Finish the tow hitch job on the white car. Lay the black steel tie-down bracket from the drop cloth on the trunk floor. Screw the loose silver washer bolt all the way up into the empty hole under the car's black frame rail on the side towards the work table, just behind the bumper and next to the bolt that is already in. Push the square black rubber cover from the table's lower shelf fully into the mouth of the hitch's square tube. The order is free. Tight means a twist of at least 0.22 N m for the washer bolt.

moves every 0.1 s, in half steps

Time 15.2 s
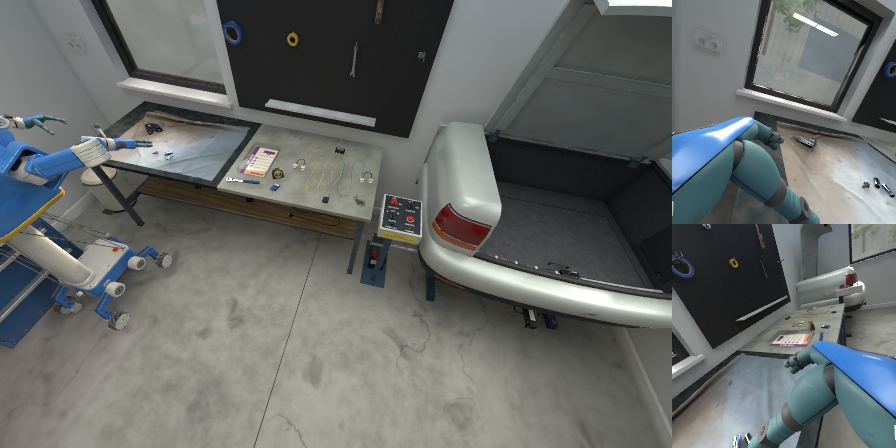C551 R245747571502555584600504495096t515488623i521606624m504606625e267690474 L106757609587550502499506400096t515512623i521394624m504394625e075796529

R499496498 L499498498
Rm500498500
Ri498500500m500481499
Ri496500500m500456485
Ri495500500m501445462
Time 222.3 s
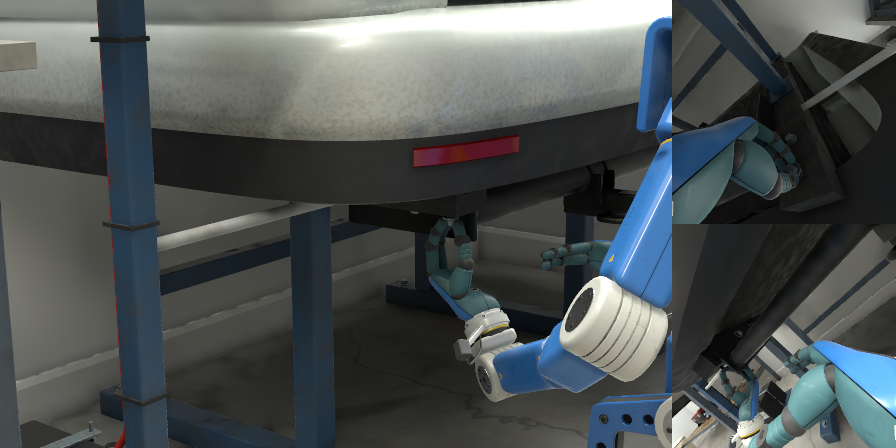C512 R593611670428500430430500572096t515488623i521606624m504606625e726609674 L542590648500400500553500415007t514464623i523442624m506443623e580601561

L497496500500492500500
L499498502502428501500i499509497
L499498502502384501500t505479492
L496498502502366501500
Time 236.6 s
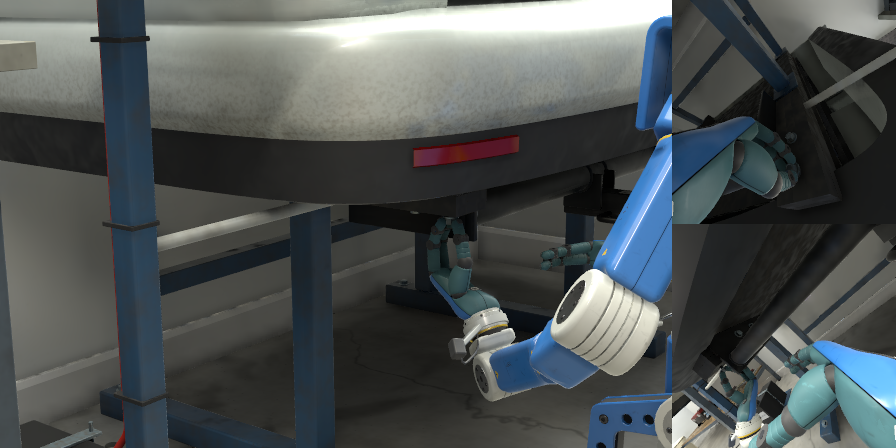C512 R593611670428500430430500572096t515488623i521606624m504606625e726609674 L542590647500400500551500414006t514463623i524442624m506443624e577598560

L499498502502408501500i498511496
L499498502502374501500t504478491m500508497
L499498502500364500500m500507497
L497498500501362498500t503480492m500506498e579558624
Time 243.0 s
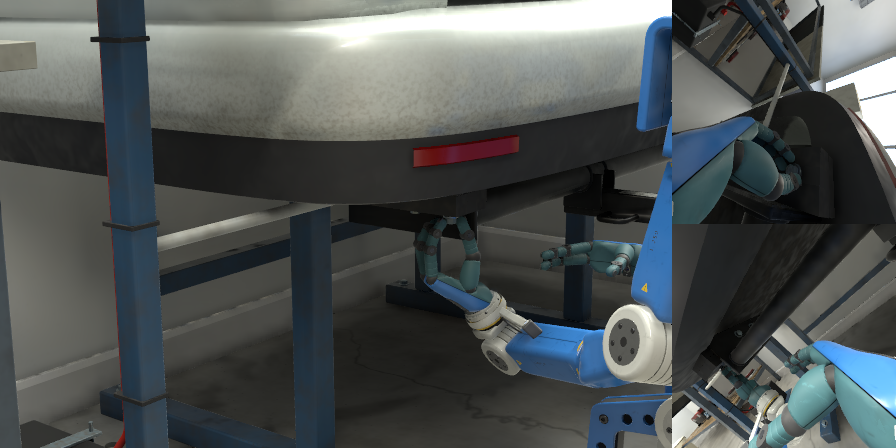C512 R593611670428500430430500572096t515488623i521606624m504606625e726609674 L542589648501400500600501507016t516469624i524438624m506439624e599615584

L503498500500634500500t499498500i500500501m500501501
L501498498500632500500t499496500i500502501m500503501
L501496498500634500500i500503500
L500496497497602500500t500497499i500501499m500501499
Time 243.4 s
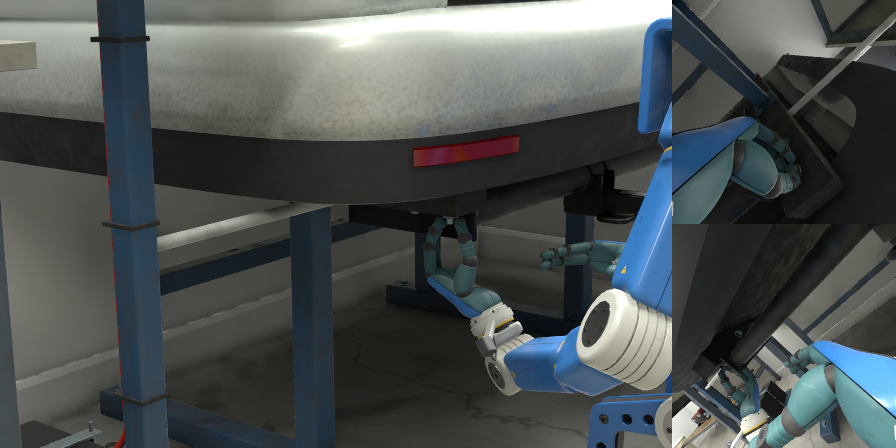C512 R593611670428500430430500572096t515488623i521606624m504606625e726609674 L542590648500400500569500428012t515467624i524440625m506440626e583603563

L500496497499556502500t501489496i499504498m500504497
L500496500500486500500t502480493i499508497m500509495
L500496500502424501500t503480493i499509498m499511495
L499498502502380501500t503485495i499505499m499509496e591576565
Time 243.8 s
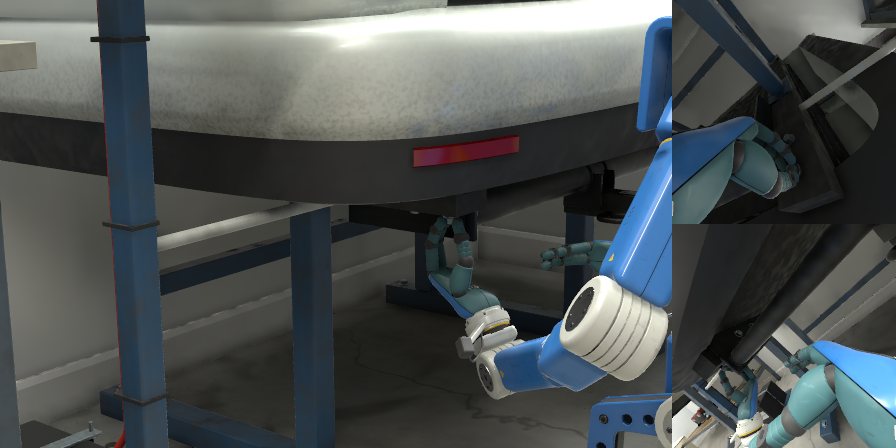C512 R593611670428500430430500572096t515488623i521606624m504606625e726609674 L542589648500400500566500425009t515464623i524442624m506440625e582602561

L499498502500366500500
L499496502501364498500
L498496499501364498500t500482493i499506497m500509496
L497498500500364500500t500480492i499508497
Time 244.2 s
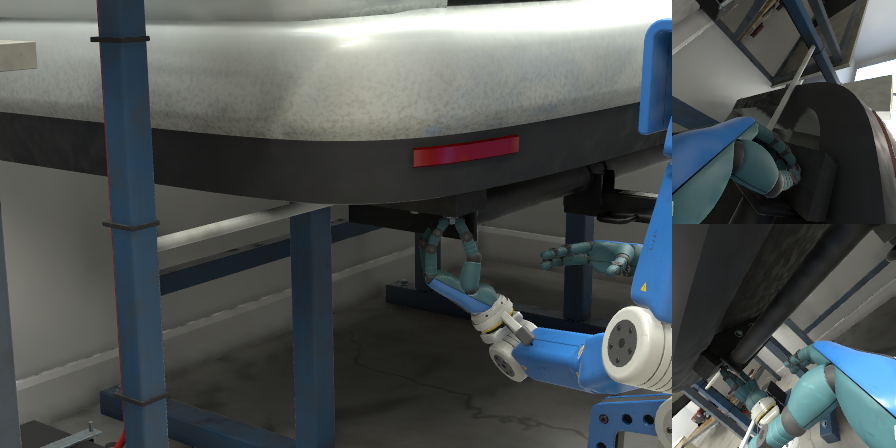C512 R593611670428500430430500572096t515488623i521606624m504606625e726609674 L542589648501400500600501501006t517464624i523443624m505444623e598614582

L497498500500366500500
L497498500501396498500t500491497i499503499m500502499
L497498500503442500500t500501500i499499500m500499500
L498498499502514501500t499503500i499497500m500497500
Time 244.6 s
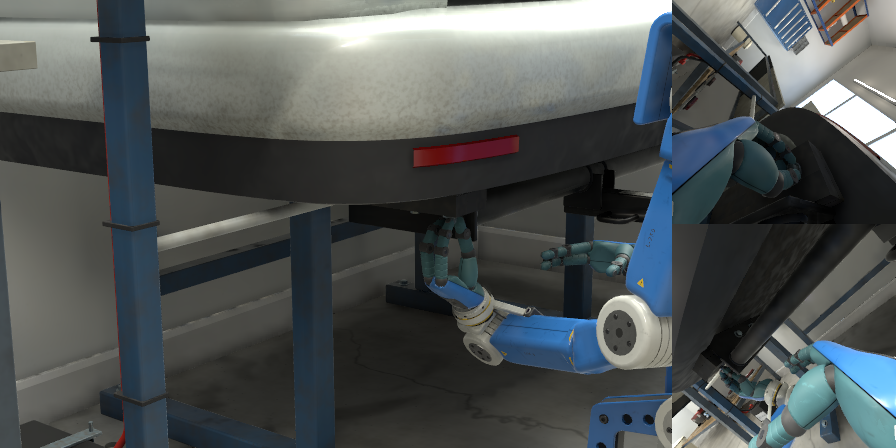C512 R593611670428500430430500572096t515488623i521606624m504606625e726609674 L542589648500400500577500564007t519465624i523442624m505445623e601615602

L498498499500578503500m500497500
L500496497500620500500e490498370
L501496498500632500500
L503498500500636500500
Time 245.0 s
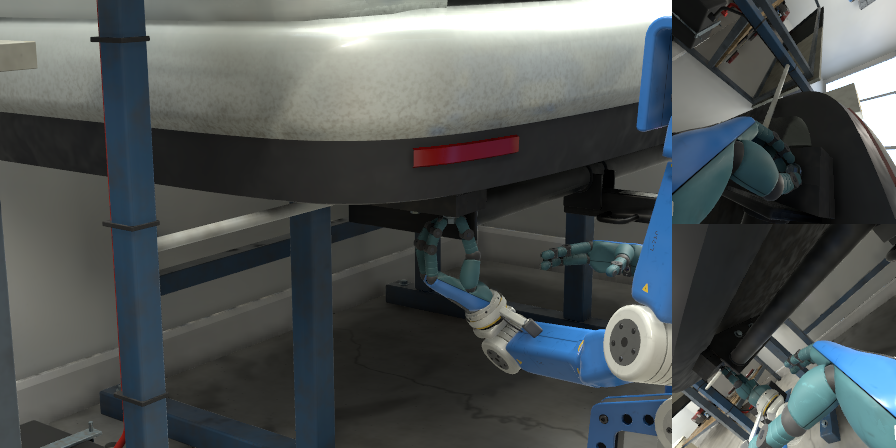C512 R593611670428499430430500572096t515488623i521606624m504606625e726609675 L541589648500400500600500507013t517469624i523439624m505442623e599615584

L503498500500636500500t499501500i501499501m501498502
L501498498499636502500i501502501m501500502
L501498498499636502500
L501498498499602502500t499495499i500500499m500500499
